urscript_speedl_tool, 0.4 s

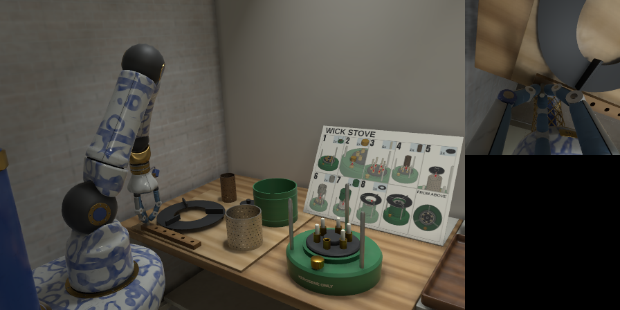R -308 506 1138, -1 100 0, 69 1 -73, 7, tips 0 -12 147, 9 6 148, -10 6 148. Base. Camera 559, -2 27 96, 100 7 0

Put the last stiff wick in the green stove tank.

speedl(in_tool([0.007, 0.020, -0.067, 0.00, 0.00, -0.01]), a=5)
rq_move(255)
set_thumb([0.000, 0.025, -0.017])
set_index([-0.034, -0.021, -0.029])
set_middle([0.034, -0.020, -0.028])
set_base([0.000, 0.000, 0.000])
